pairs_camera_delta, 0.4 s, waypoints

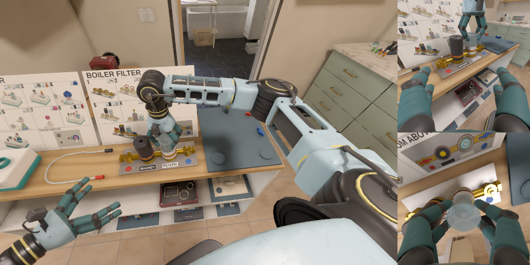R -118 30 556, 0 66 75, 98 16 -14, 37, tips 18 -27 130, 19 26 131, -19 27 131, -19 -26 131. L -279 182 433, 50 -41 77, 85 40 -34, 112, tips 19 66 131, 19 -66 131, -19 -66 131, -19 66 131. Base. Head -27 49. Camera 546, 0 -66 -75

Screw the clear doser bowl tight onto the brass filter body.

R: position x=+0 y=+0 z=-1 rotation rx=-0.1 ry=+3.3 rz=+3.7 grip=-15 thumb thumb_x=+0 thumb_y=+5 thumb_z=-2 index index_x=+0 index_y=-8 index_z=-2 middle middle_x=+0 middle_y=-8 middle_z=-2 ring ring_x=+0 ring_y=+7 ring_z=-2 | L: position x=+0 y=+0 z=+0 rotation rx=+0.0 ry=-0.1 rz=+0.0 | base forward=+0 left=+0 turn_left=+0.0
